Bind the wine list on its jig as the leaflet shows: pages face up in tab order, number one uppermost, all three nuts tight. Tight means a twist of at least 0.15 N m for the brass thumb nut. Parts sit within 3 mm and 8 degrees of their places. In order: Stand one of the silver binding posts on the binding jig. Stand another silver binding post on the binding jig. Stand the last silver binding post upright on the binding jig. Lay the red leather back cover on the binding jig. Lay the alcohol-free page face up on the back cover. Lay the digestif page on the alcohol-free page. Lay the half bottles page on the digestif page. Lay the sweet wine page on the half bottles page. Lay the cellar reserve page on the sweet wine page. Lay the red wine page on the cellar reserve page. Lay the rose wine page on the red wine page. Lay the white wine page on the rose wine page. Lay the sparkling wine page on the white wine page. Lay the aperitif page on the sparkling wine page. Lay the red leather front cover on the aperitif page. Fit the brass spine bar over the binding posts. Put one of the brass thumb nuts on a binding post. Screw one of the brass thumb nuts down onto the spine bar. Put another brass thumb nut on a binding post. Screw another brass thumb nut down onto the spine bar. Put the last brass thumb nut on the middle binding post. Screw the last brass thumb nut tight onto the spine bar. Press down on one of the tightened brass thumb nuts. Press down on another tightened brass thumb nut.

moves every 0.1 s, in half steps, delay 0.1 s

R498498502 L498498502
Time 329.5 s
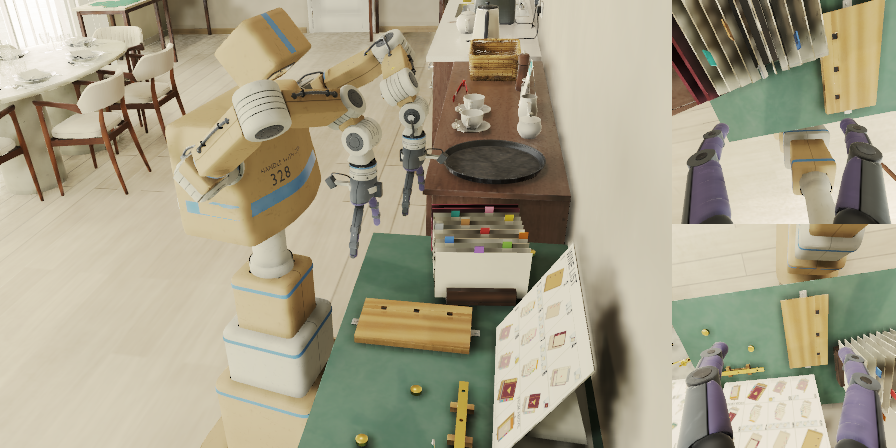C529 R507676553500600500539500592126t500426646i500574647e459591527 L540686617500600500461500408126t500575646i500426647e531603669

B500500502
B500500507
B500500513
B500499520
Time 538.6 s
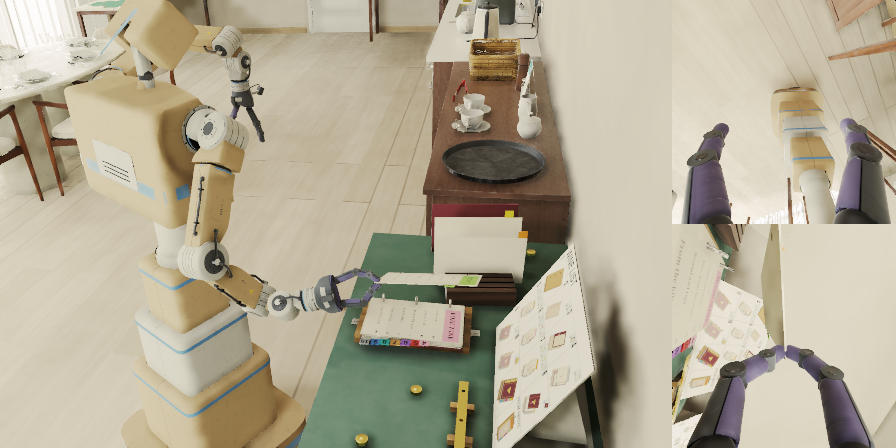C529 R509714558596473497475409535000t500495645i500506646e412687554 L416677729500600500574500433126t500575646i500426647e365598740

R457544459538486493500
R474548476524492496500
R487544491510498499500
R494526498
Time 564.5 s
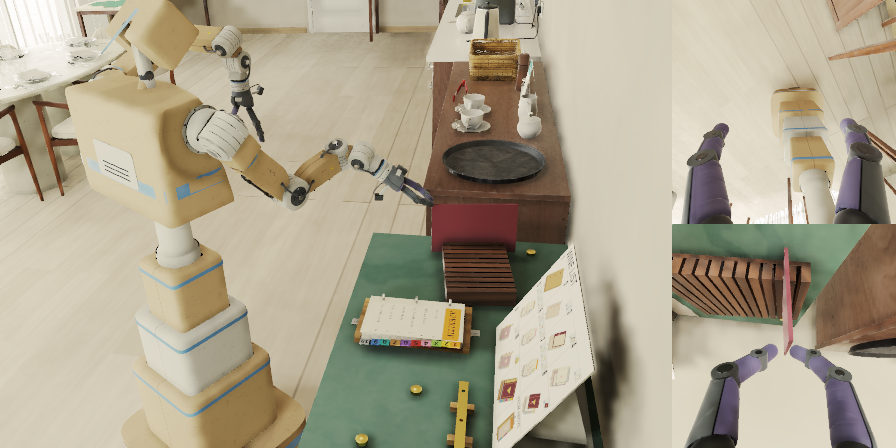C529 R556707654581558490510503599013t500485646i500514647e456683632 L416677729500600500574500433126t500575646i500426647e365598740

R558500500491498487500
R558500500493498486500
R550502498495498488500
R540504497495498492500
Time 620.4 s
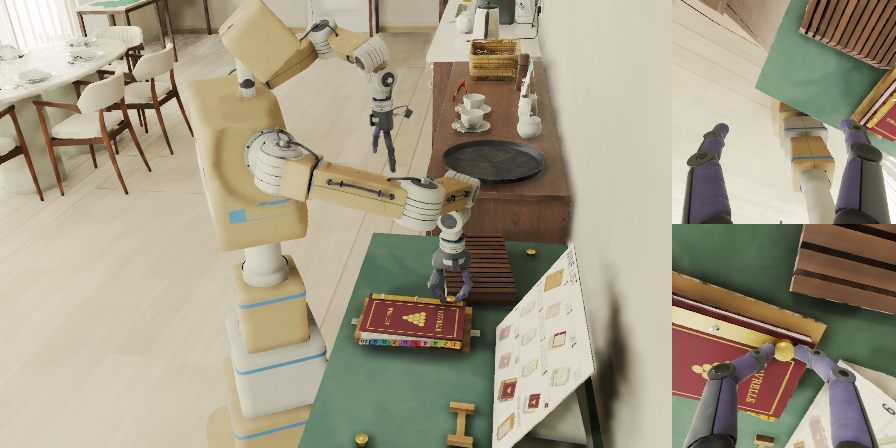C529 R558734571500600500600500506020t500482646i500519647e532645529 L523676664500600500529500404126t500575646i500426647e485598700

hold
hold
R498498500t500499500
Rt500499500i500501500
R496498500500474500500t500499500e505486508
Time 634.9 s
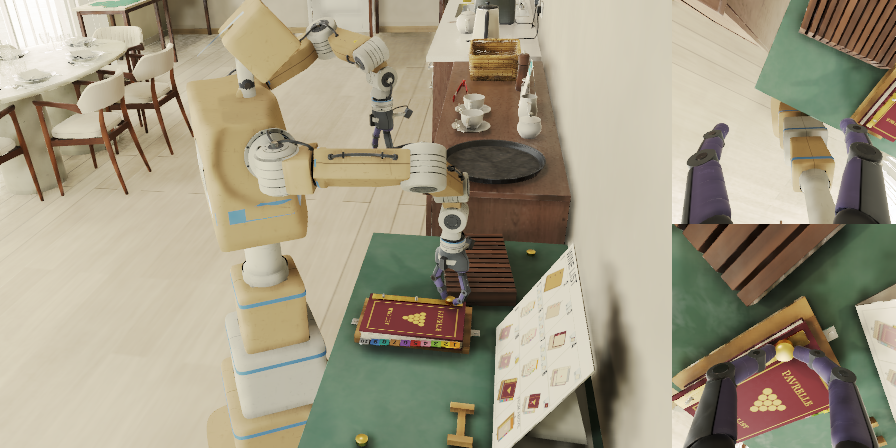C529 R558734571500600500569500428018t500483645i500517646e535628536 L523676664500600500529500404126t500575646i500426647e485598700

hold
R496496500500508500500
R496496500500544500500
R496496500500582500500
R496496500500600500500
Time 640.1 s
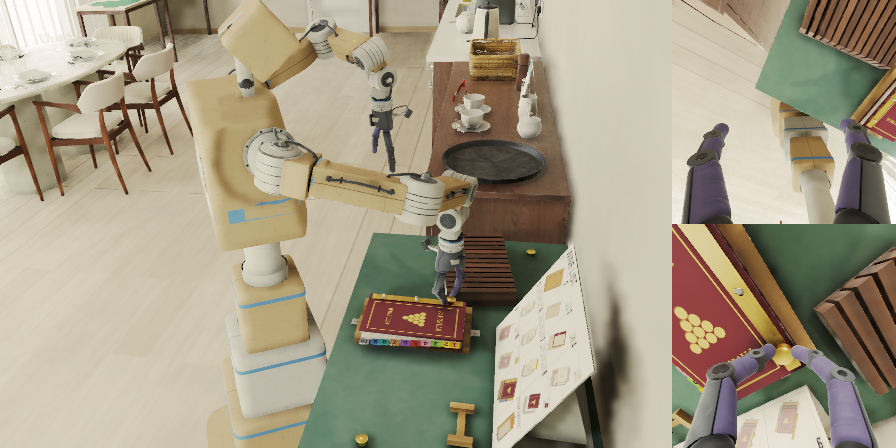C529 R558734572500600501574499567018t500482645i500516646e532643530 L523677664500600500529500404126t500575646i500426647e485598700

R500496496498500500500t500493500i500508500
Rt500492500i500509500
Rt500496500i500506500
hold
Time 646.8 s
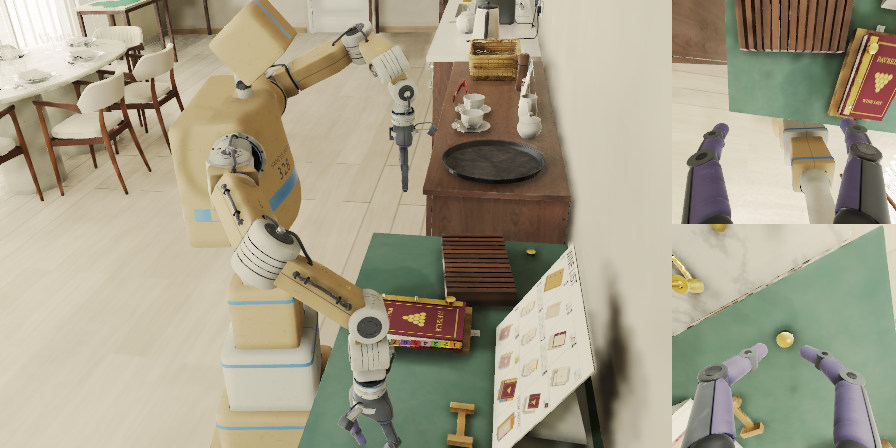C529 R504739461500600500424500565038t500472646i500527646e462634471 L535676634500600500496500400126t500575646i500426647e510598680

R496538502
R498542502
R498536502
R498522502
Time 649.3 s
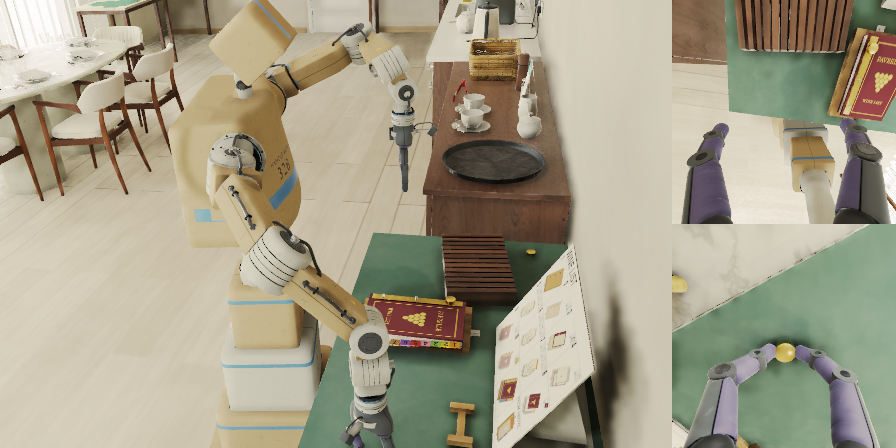C529 R504748461500600500424500565019t500484645i500519646e466638473 L535677634500600500496500400126t500575646i500426647e510598680

R497446520500486500500
R502452554500460500500
R504466586500436502500
R505478602500422502500
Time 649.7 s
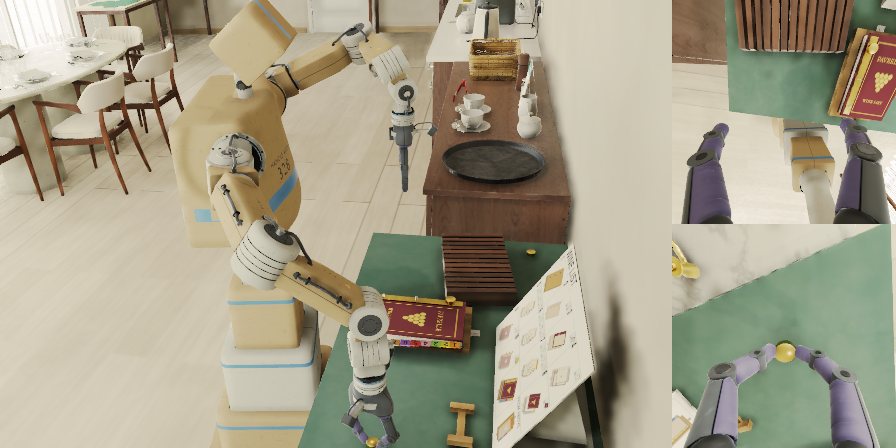C529 R505739466501600500416501554019t500484645i500519646e462634471 L535676634500600500496500400126t500575646i500426647e510598680

R508482606500420500500
R508484608500418500500
R506484606502420502500
R506484608502418502500
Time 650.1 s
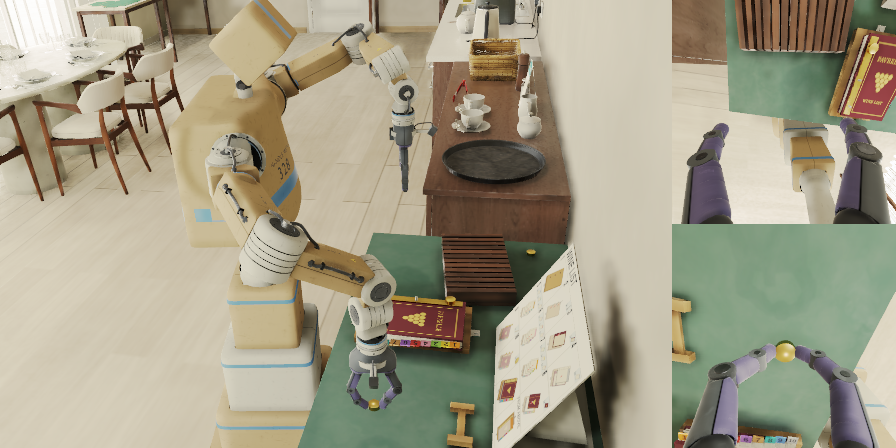C529 R507736488501600499400501498019t500484645i500519646e467632472 L535677634500600500496500400126t500575646i500426647e510598680

R506484608500418500500
R506484606500418500500e567492541
R506484608502418500500e572490551
R508484606502420502500
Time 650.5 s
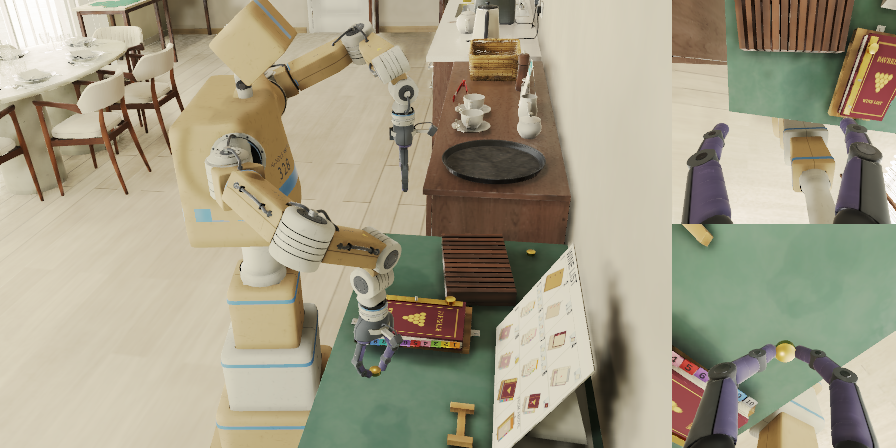C529 R509733511500600499419500441019t500484645i500519646e479631479 L535677634500600500496500400126t500575646i500426647e510598680

R506486606500420502500
R506484606500420500500
R506484606500420500500
R508484608502416500500
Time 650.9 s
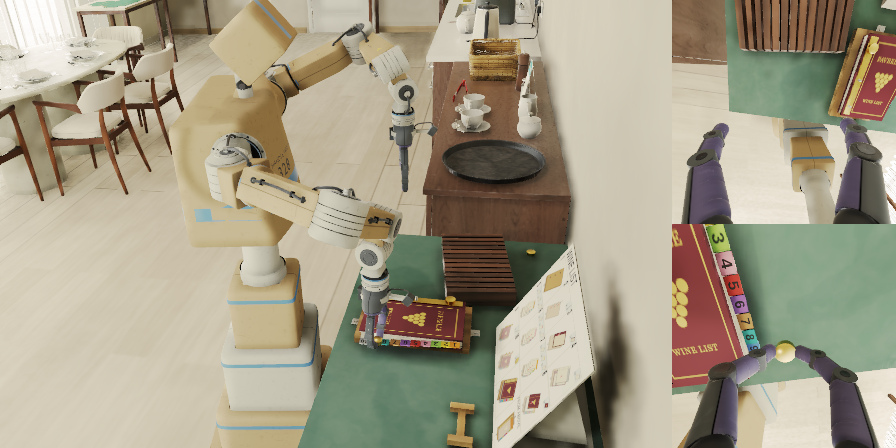C529 R511730533500600499467499406019t500484645i500519646e494630493 L535677634500600500496500400126t500575646i500426647e510598680

R508484608502418500500
R506484608500418500500e547486601
R506484604500420500500
R508486606502420500500
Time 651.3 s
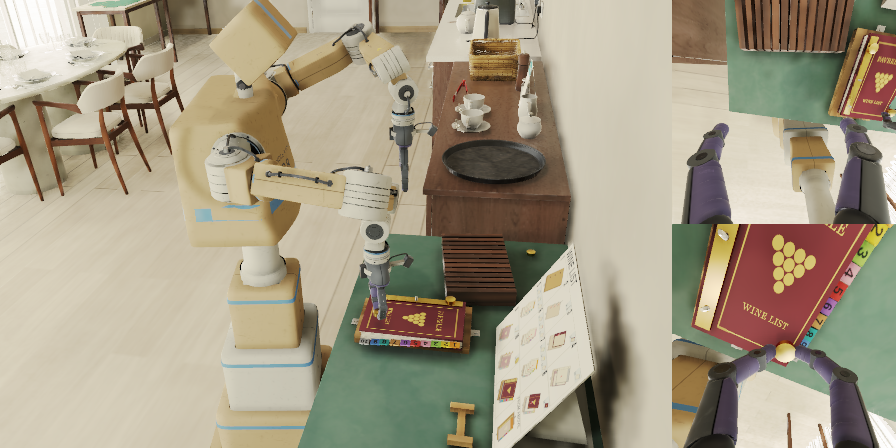C529 R513728556500600500527500404019t500484645i500519646e506628512 L535677634500600500496500400126t500575646i500426647e510598680

R505492598502428500500
R503508570500448500500
R503522540500468500500
R501520518502486500500
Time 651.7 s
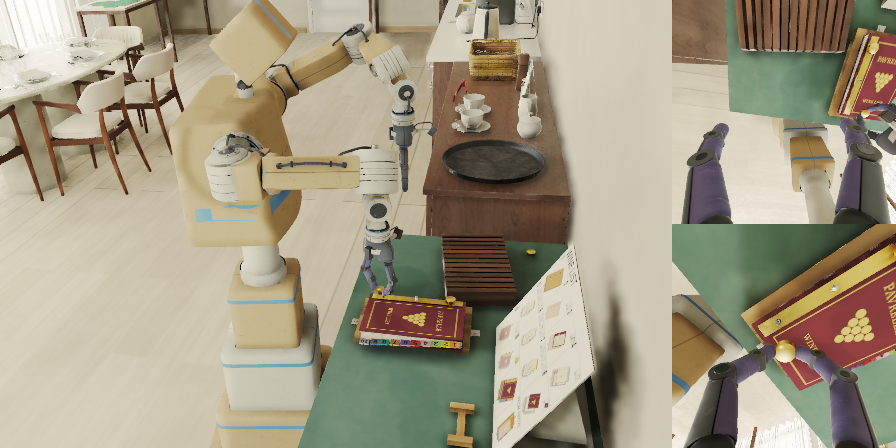C529 R514727575500600499571500430019t500484645i500519646e511627532 L535676634500600500496500400126t500575646i500426647e510598680

R498506504502496498500
hold
hold
hold
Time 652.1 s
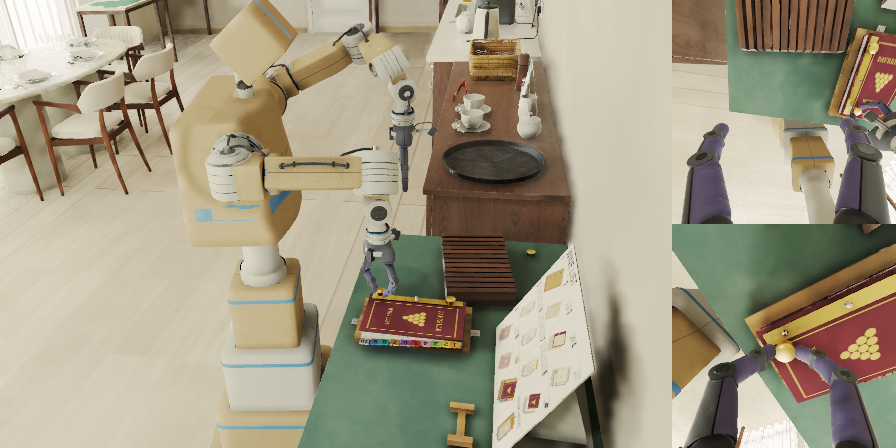C529 R515730578500600500576500435019t500484645i500519646e511629534 L535677634500600500496500400126t500575646i500426647e510598680

hold
R498498498
hold
R498498498
hold
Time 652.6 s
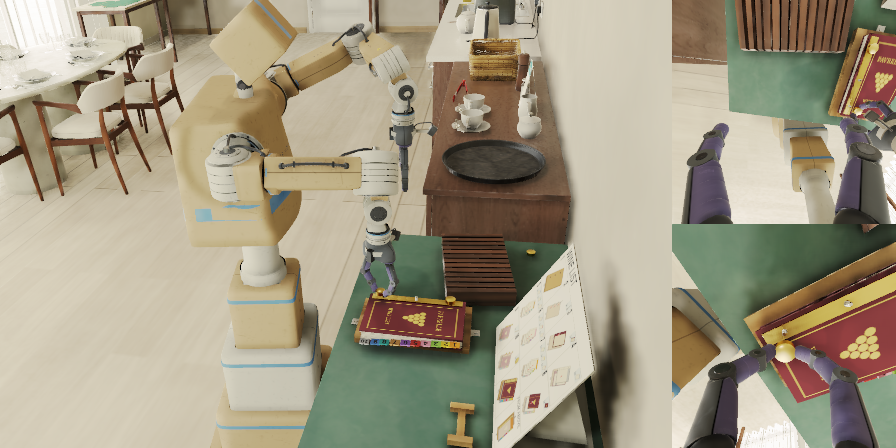C529 R515730577500600500576500435019t500484645i500519646e511629534 L535677634500600500496500400126t500575646i500426647e510598680

hold
R505498508500482500500
R509502515500466500500
R507504516500468500500
R505506510500478500500
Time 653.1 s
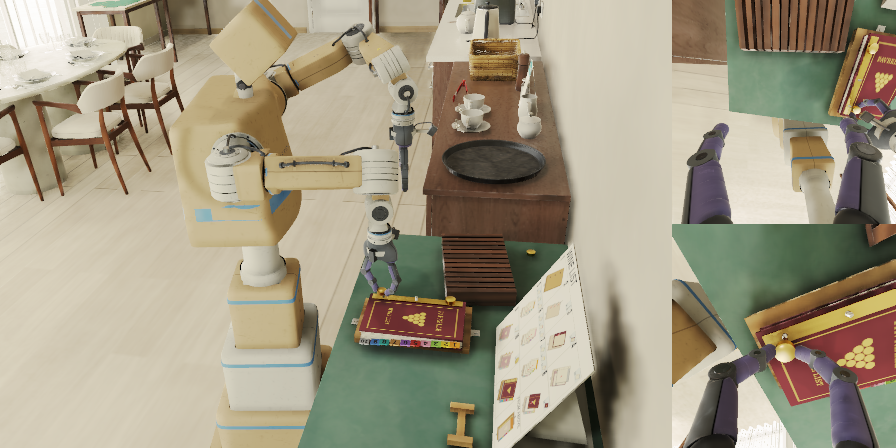C529 R516731579500600500583500445019t500484645i500519646e511629536 L535676634500600500496500400126t500575646i500426647e510598680

R500508506500488500500
R498508502
R498508500
R498508498
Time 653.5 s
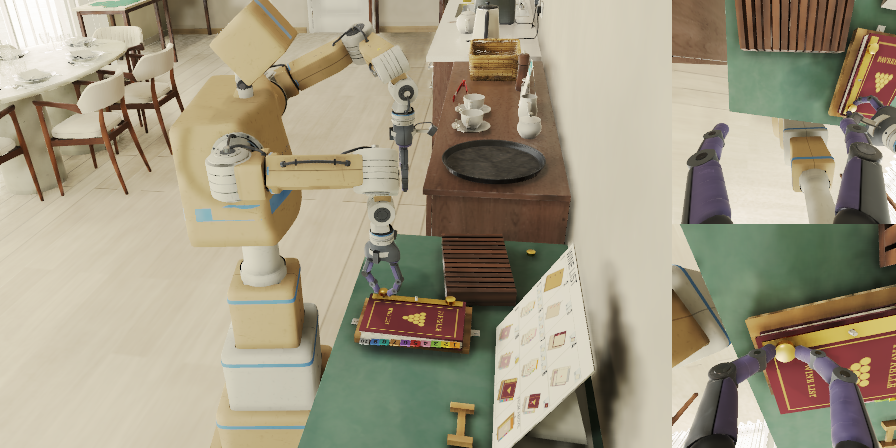C529 R517733580500600500589500454019t500484645i500519646e511630538 L535677634500600500496500400126t500575646i500426647e510598680

hold
hold
R498498498500546500500
R498498498500594500500
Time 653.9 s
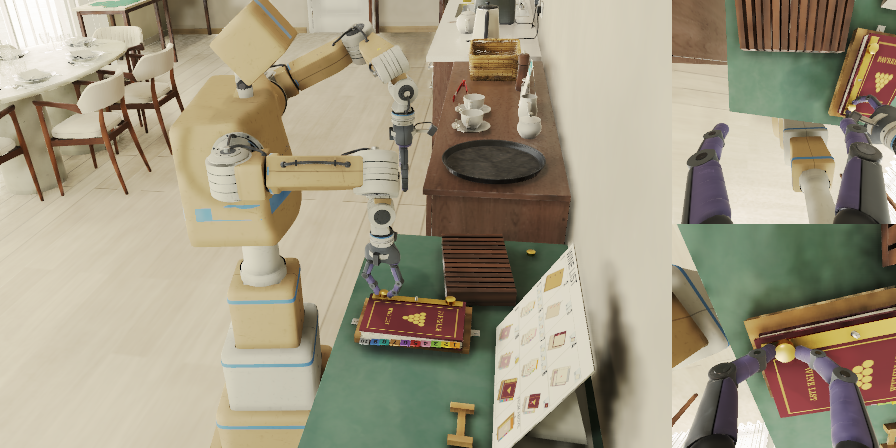C529 R517734581500600500589500454019t500484645i500519646e511631538 L535677634500600500496500400126t500575646i500426647e510598680

R498500498500610500500
R496500498500612500500
R496498498498612500500
R496498498498616500500
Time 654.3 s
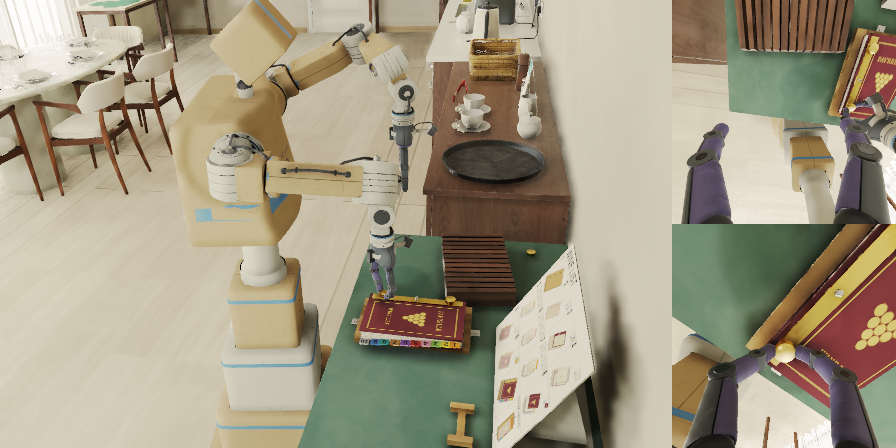C529 R517734581500600500535500406019t500484645i500519646e511636535 L535677634500600500496500400126t500575646i500426647e510598680

R496498498500616500500
R496498498500614500500
R496498498500614500500e500504502
R496498498498612500500
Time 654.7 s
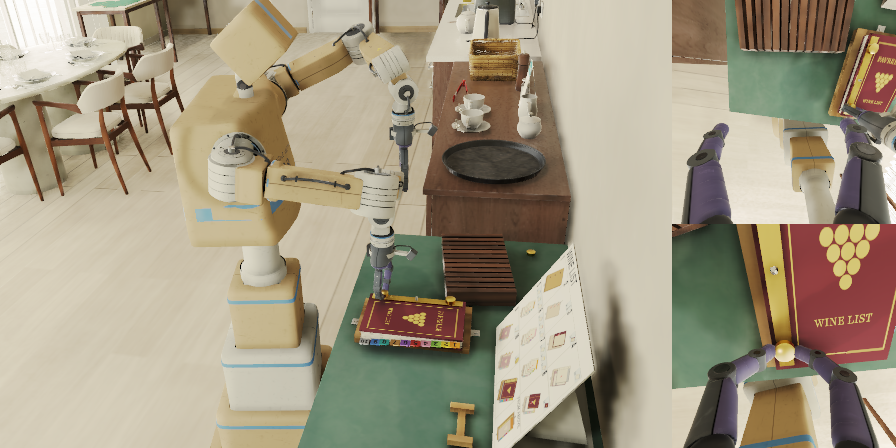C529 R517734581500600500453500412019t500483646i500518646e510641533 L535677634500600500496500400126t500575646i500426647e510598680

R496498500498614500500e500496506
R496498500500612500500
R496498500500614500500e500498500
R496498500500612500500e500500500
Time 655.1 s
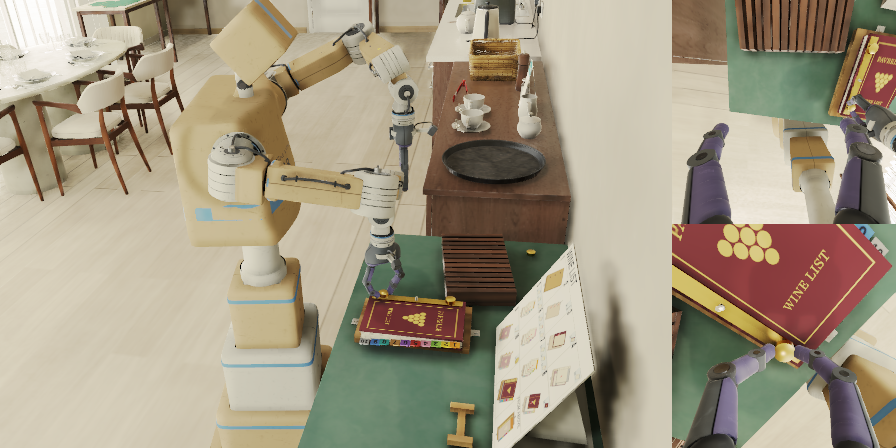C529 R517734580500600500403500475019t500483646i500518646e510641534 L535676634500600500496500400126t500575646i500426647e510598680

R496498500500612500500e502492506
R496498500500614500500
R496498500500612500500e500502502
R496498500500612500500e500500504
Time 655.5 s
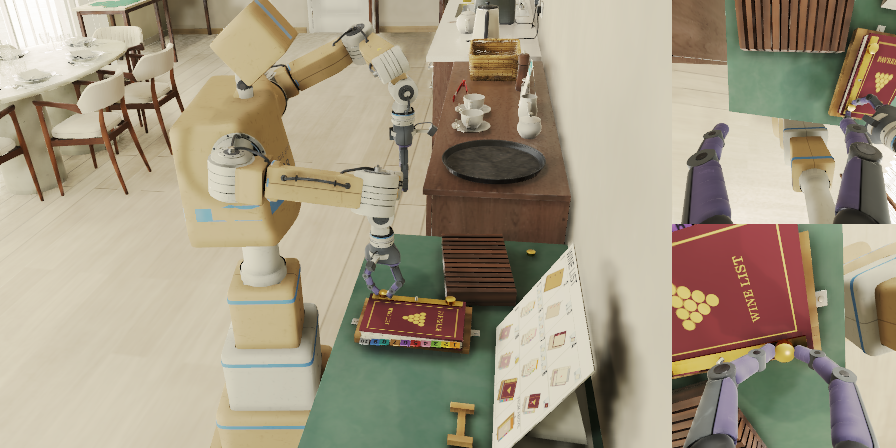C529 R517734580500600500417500555019t500483646i500518646e510640534 L535677634500600500496500400126t500575646i500426647e510598680

R496498500500612500500e500498502
R496498500500614500500e500500502
R496498500500612500500e500500500
R498498500500612500500e500500502
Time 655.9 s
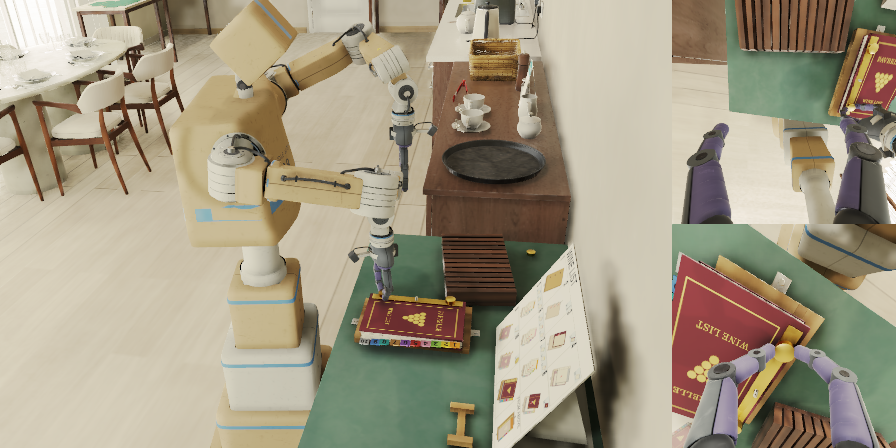C529 R517734580500600500485500599019t500483646i500518646e510640534 L535677634500600500496500400126t500575646i500426647e510598680

R498498500500612500500e500498502
R498498500500614500500e500500500
R498498500500612500500
R498498500500606500500
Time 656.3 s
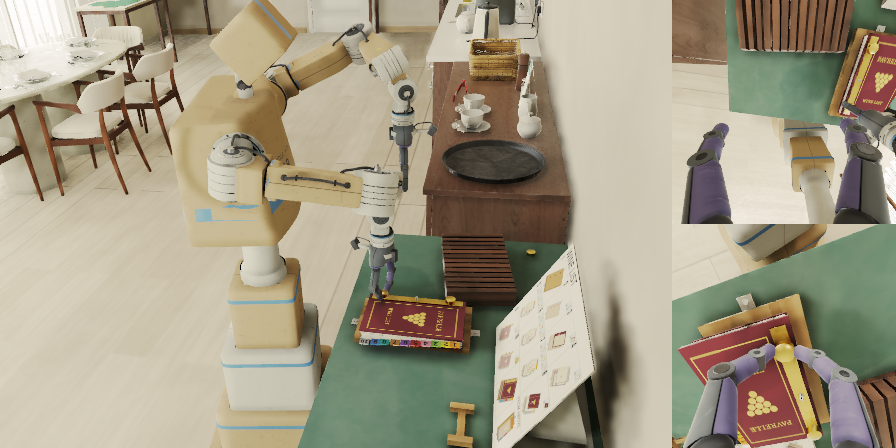C529 R517734580500600499562501578019t500483646i500518646e510640534 L535677634500600500496500400126t500575646i500426647e510598680

R498498500500566500500
R496498498500526498500
hold
hold
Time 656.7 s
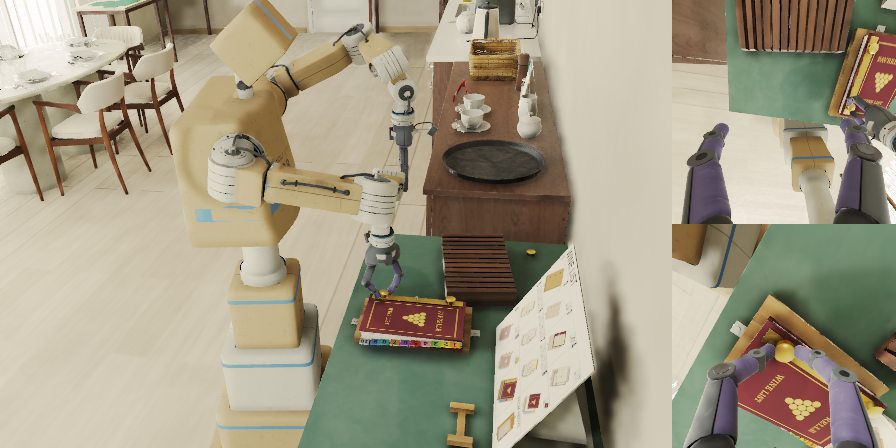C529 R517734580500600500593500538019t500483646i500518646e510643533 L535677634500600500496500400126t500575646i500426647e510598680

R498496500t500508497i500489496e502488504
R498494500500492500500t500503499i500496499e505478508
R498494500500454500500t500499500i500501500e505474508
R498494500500412500500t500497500i500503500
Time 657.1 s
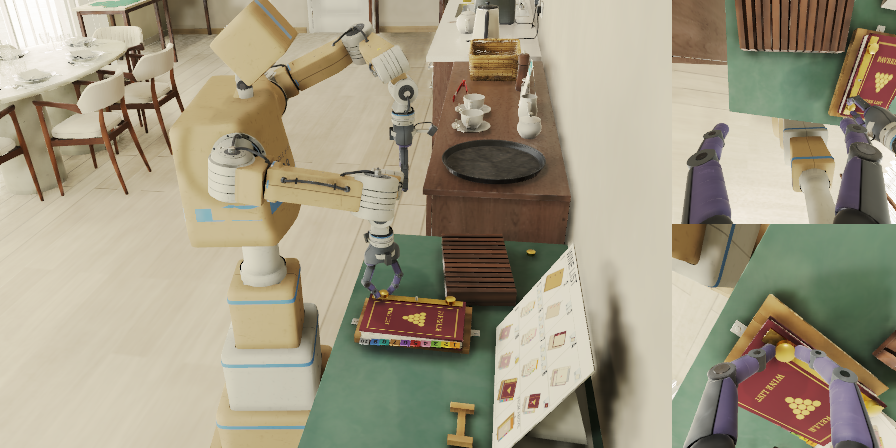C529 R517734580500600499592500539019t500483646i500519646e510641534 L535676634500600500496500400126t500575646i500426647e510598680

R498496500500392502500t500497500
R498498500500386502500
R498498500502386500500t500497500
R498496500502386500500
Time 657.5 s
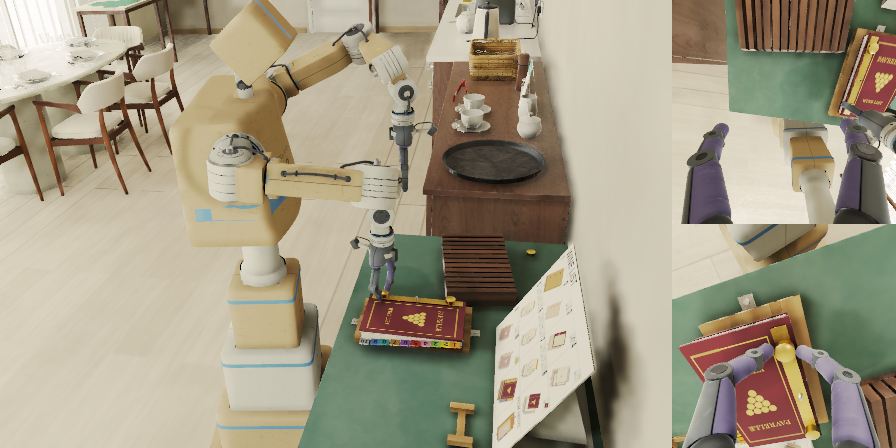C529 R517734580499600499544501590026t500480646i500522646e511636536 L535677634500600500496500400126t500575646i500426647e510598680

R498496500500388500500t500498500
R498498500500388500500i500501500e501472514
R498498500500386500500t500499500
R498496500500386500500
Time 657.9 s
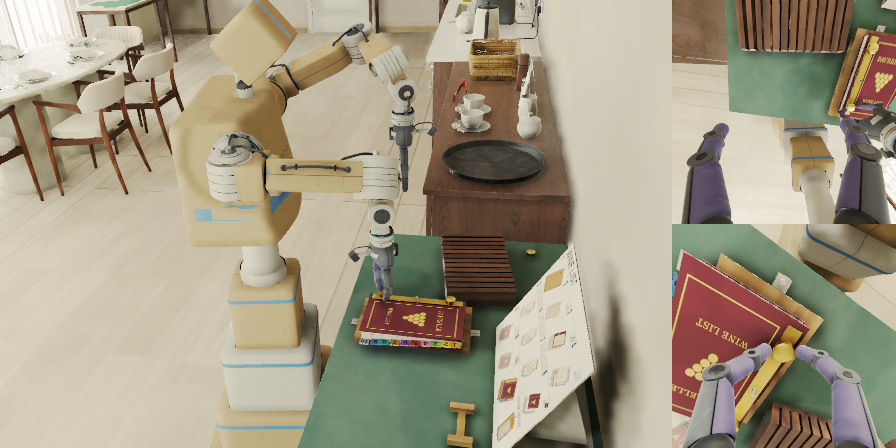C529 R517734580500600500463500593028t500477646i500522646e511632538 L535676634500600500496500400126t500575646i500426647e510598680

R498498500500388500500
R496498498500388500500
R498496498500388500500
R498496500500388500500e501490508
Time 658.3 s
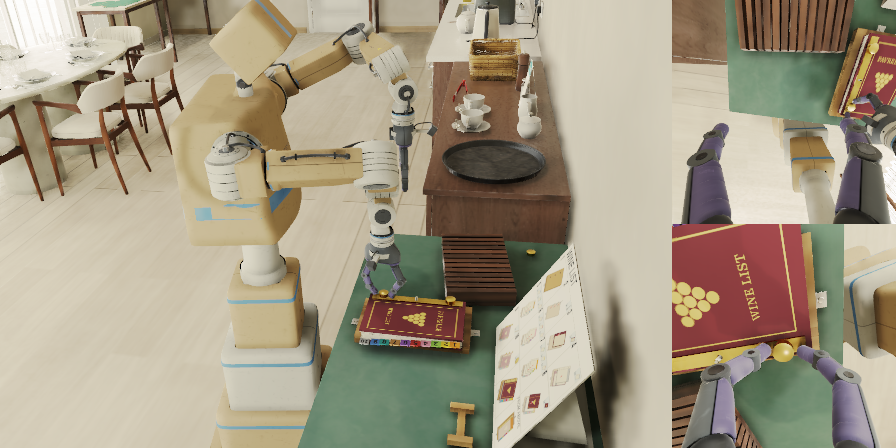C529 R517734580500600500406500533030t500477646i500523646e511627541 L535677634500600500496500400126t500575646i500426647e510598680

R498496500502388500500
R496498500500390500500e502502500
R498496500500390500500e502504498
R498498500500388500500e502504498
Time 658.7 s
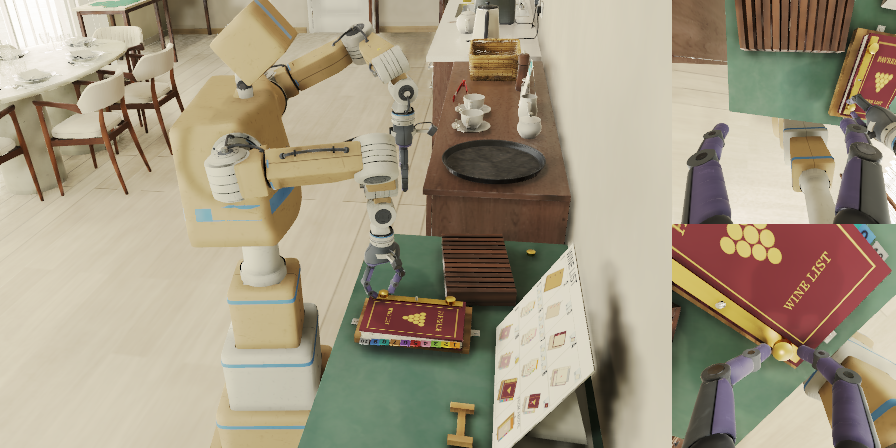C529 R517733580500600500412500453030t500477646i500523646e511625542 L535676634500600500496500400126t500575646i500426647e510598680

R498498498500388500500e502502498
R498498500500386500500e502502500
R498496500502386500500e500504496
R498498500502384500500
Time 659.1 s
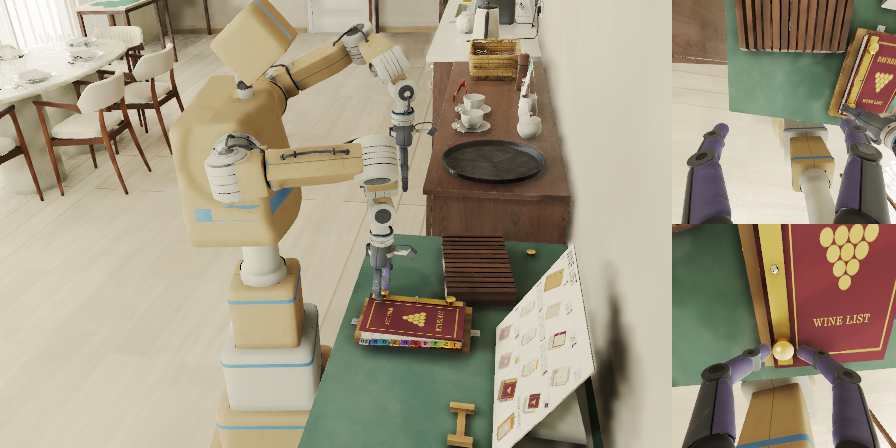C529 R517733580500600499474499403030t500477646i500523646e511625542 L535676634500600500496500400126t500575646i500426647e510598680

R498498498500386500500e500500502
R498498500500388500500e502502500
R498498500500388500500e502504498
R498498500500396500500
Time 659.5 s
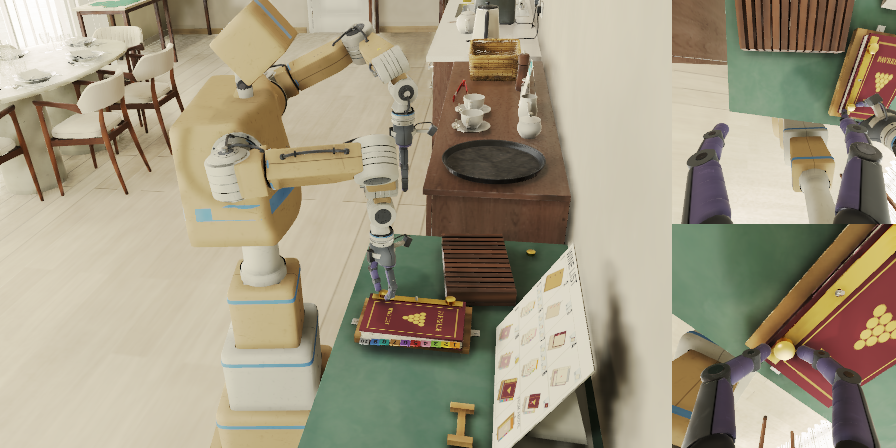C529 R517734580500600500555500416030t500477646i500523646e511625542 L535676634500600500496500400126t500575646i500426647e510598680

R498498500500432500500
R498496500
hold
hold
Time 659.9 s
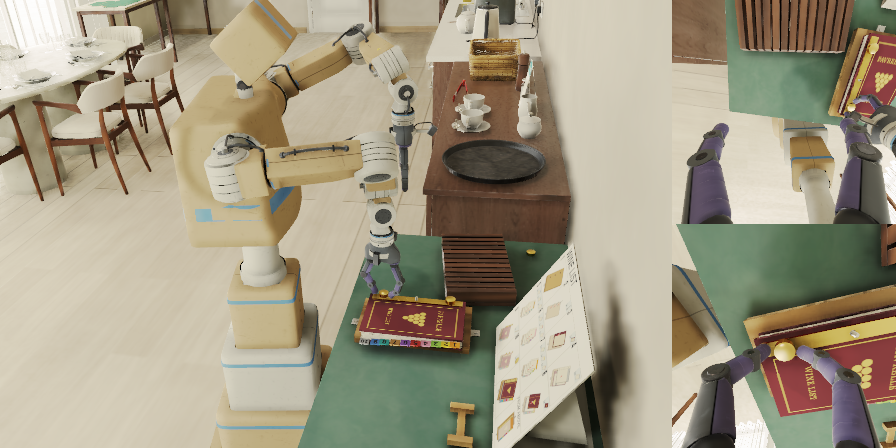C529 R517734580500600499589500454030t500477646i500523646e511624543 L535677634500600500496500400126t500575646i500426647e510598680

R498500500t500504500i500496500
R500502500
Rt500504500
R498498500t500504500i500496500
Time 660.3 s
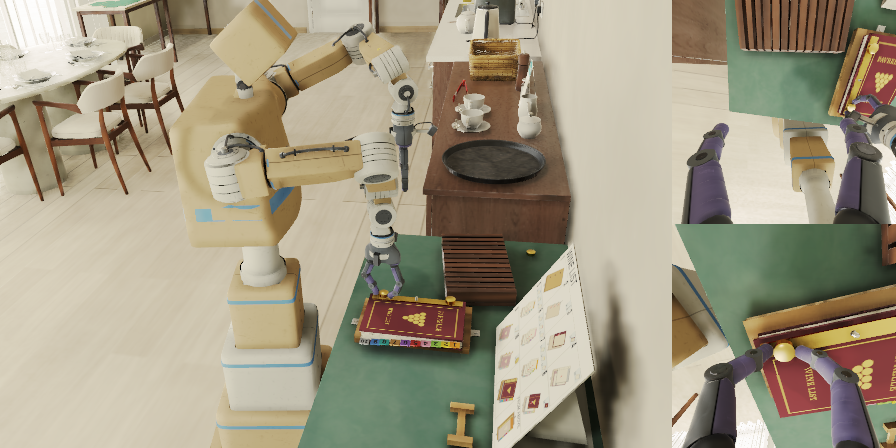C529 R517734580500600500588500453024t500480646i500520646e511625543 L535677634500600500496500400126t500575646i500426647e510598680

Rt500504499i500495499
Rt500513495i500481493
Rt500521490i500468484
Rt500524488i500465481
Rt500525488i500465481
Rt500522490i500468484
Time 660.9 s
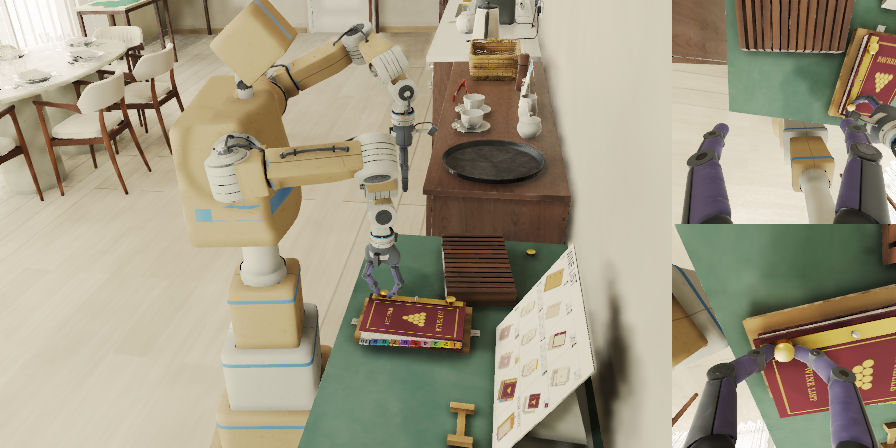C529 R517734580500600499588500453018t500483645i500517646e511625543 L535677634500600500496500400126t500575646i500426647e510598680

Rt500516494i500477490
Rt500510496i500484494
hold
R498496500500506500500t500511496
R498496500500546500500
R498498500500588500500
R498498500500610500500t500513496i500482493
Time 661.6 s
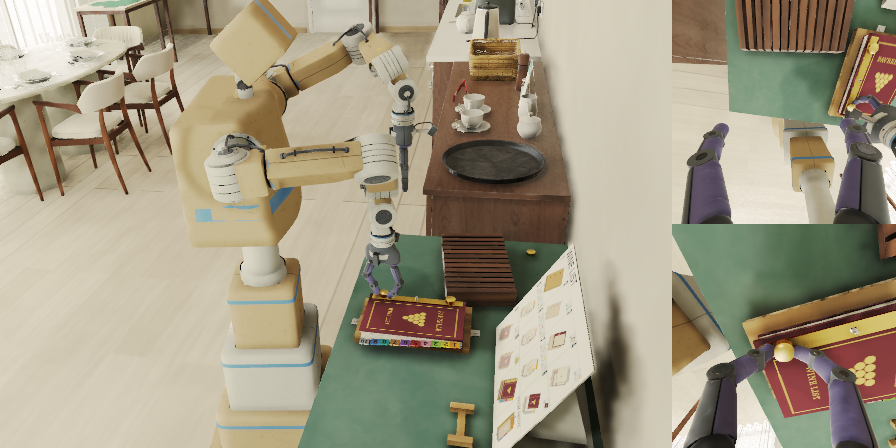C529 R517734580500600500581500442019t500482646i500518646e511626542 L535677634500600500496500400126t500575646i500426647e510598680

R496496500500610498500t500515494i500478491
R496498500500612498500t500518492i500475488
R498498500500612500500t500520491i500471486
R498496500500614500500t500522489i500468483
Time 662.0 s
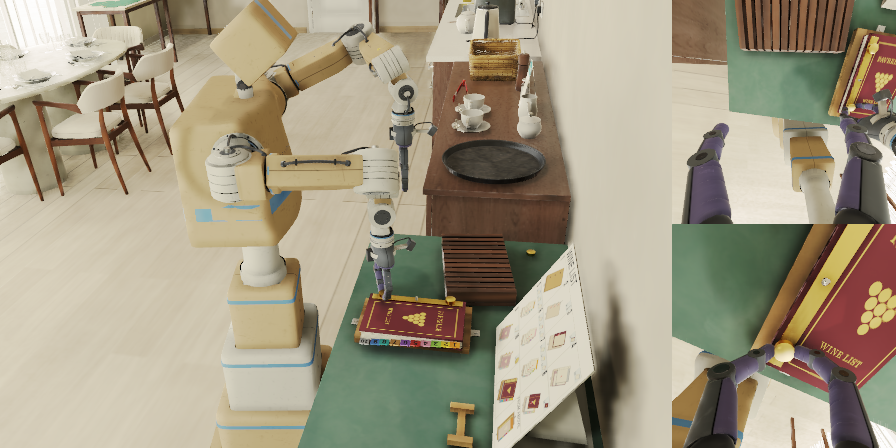C529 R517734581500600500514500401019t500482646i500518646e511631538 L535677634500600500496500400126t500575646i500426647e510598680

R498496498500614500500t500524488i500465481
R498496498498614500500
R498496500498610500500
R498496500500612500500e498518496
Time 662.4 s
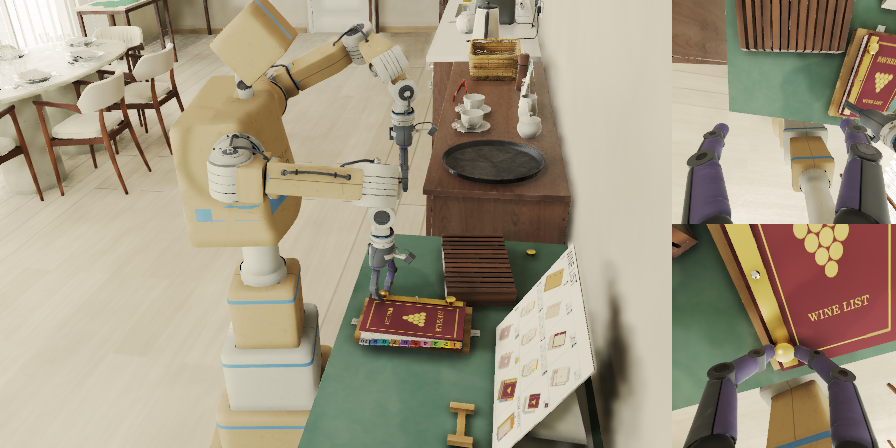C529 R517734581500600500436500424018t500483645i500517646e511637535 L535677634500600500496500400126t500575646i500426647e510598680

R496496498500614500500
R496496498500612500500
R498496500498612500500e500502504
R498496500498614500500
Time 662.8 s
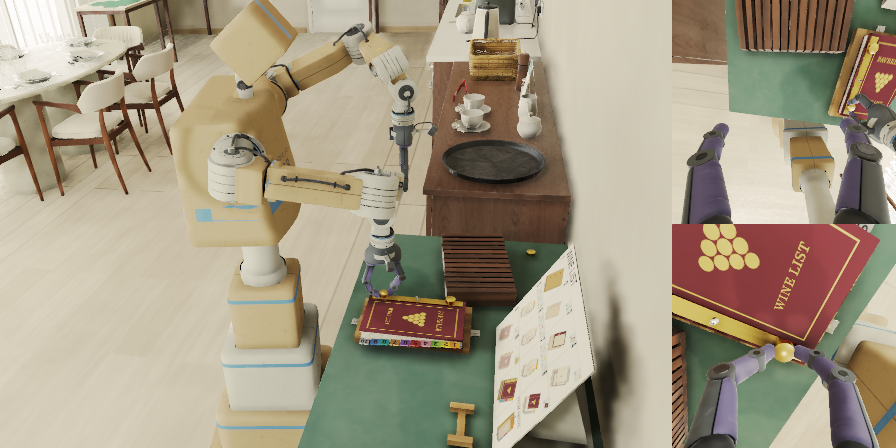C529 R517734580500600500400500495018t500483645i500517646e510641533 L535677634500600500496500400126t500575646i500426647e510598680

R496496500500614500500e500498502
R496496500500614500500e500496500
R498496500500614500500e500496502
R496496500500614500500e500500502
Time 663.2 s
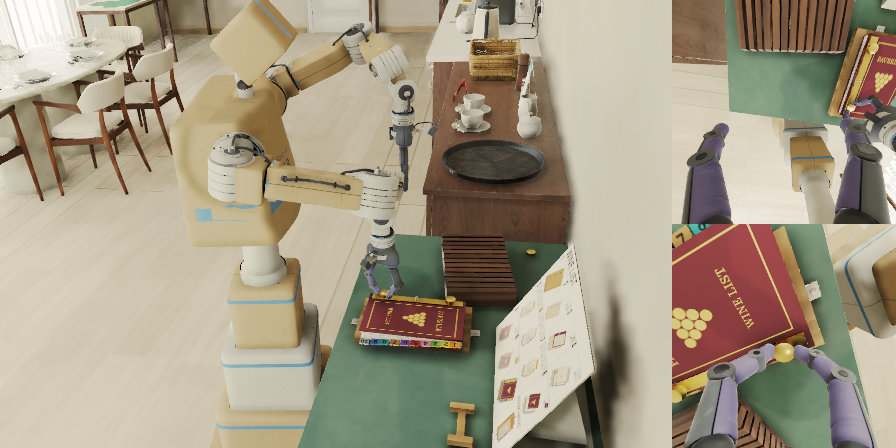C529 R517734580500600500430500571018t500483645i500517646e510641534 L535676634500600500496500400126t500575646i500426647e510598680

R496496500500612500500e500498500
R496496500500610500500e500502500
R498496500500614500500e502494502
R498496500500614500500
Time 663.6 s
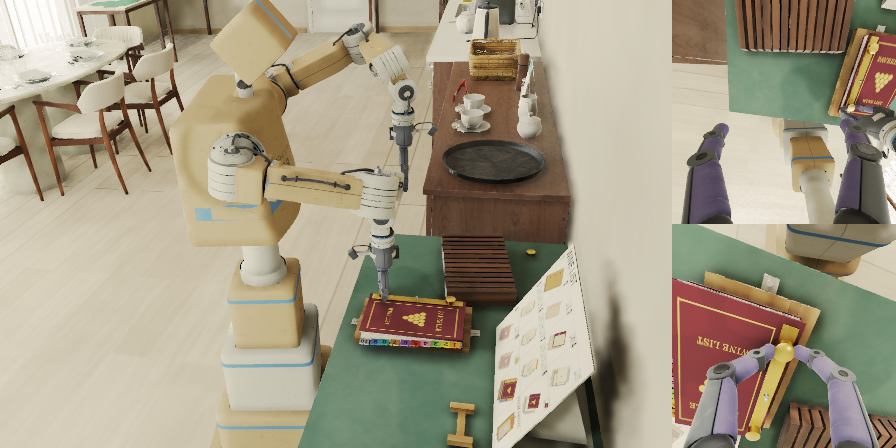C529 R517734580500600500505500600018t500483645i500517646e510641534 L535677634500600500496500400126t500575646i500426647e510598680

R496496500500612500500e500498502
R496496500500614500500
R498496500500608500500
R498496500500568500500
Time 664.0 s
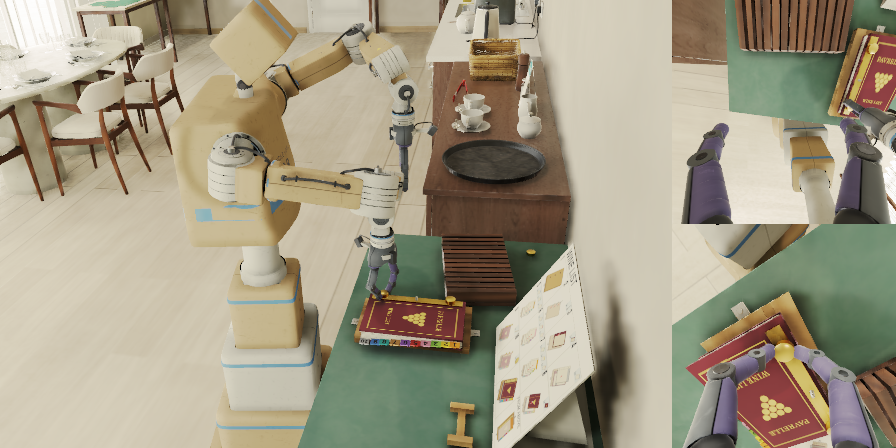C529 R517734580500600500577500564018t500483645i500517646e510641534 L535676634500600500496500400126t500575646i500426647e510598680

R498496500500524500500
hold
hold
Rt500518492i500473487
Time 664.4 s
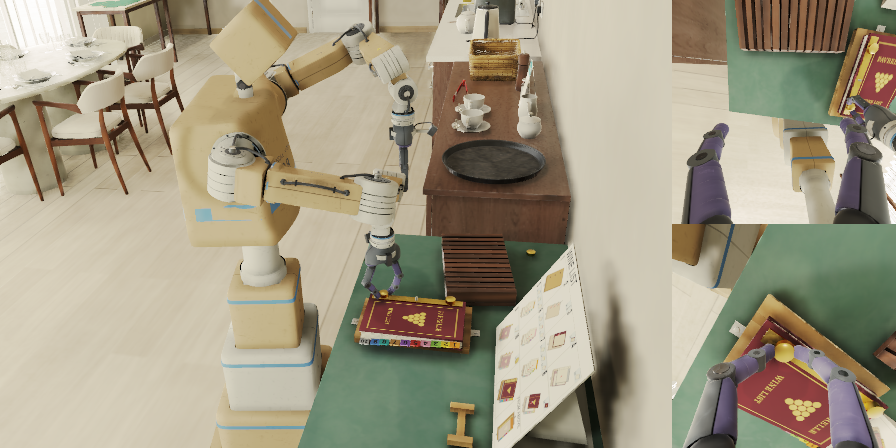C529 R517734580500600500593500538018t500483645i500517646e509643533 L535677634500600500496500400126t500575646i500426647e510598680

Rt500506498i500490497
R498494500t500499500i500501500
Rt500497500i500503500
Rt500497500i500503500
hold
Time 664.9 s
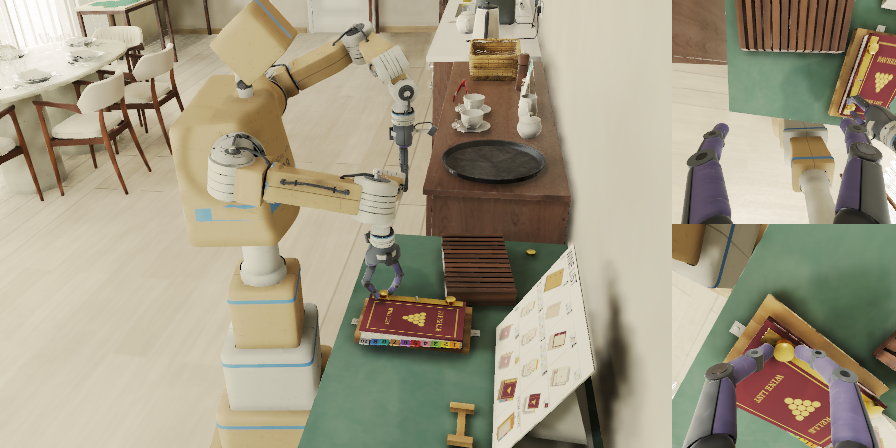C529 R517734580500600500593500538024t500480646i500520646e509643533 L535677634500600500496500400126t500575646i500426647e510598680

hold
Rt500499500i500502500
R496498500500492500500t500498500
R496498500500454500500
R498498500500412500500e505478510
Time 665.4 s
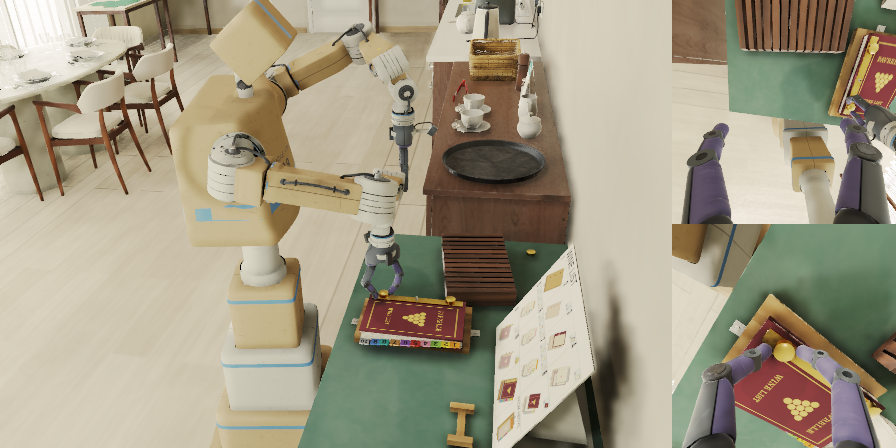C529 R517734581500600500590500543028t500477646i500522646e510643533 L535677634500600500496500400126t500575646i500426647e510598680

R498496500500390500500
R498496500500386500500
R498498500500388500500
R498498500500388500500e503474510
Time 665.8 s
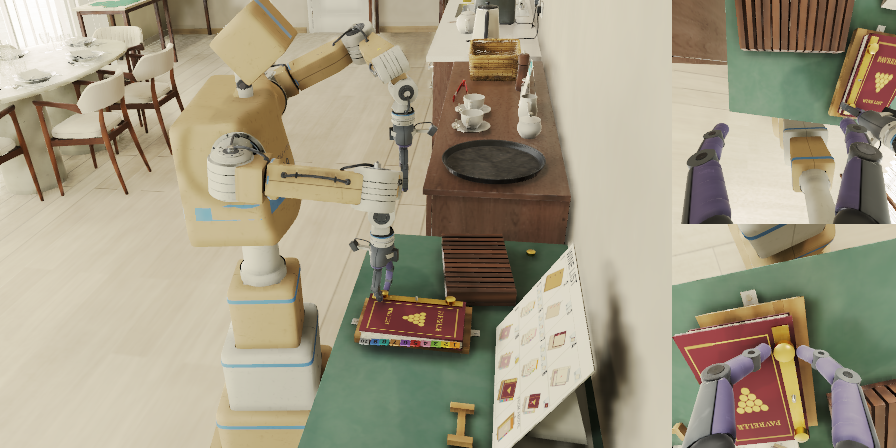C529 R517734581500600500533500594029t500477646i500522646e510638535 L535677634500600500496500400126t500575646i500426647e510598680

R498498498500386500500
R498496500500384500500
R496496500500386500500
R498496500500388500500e501470516
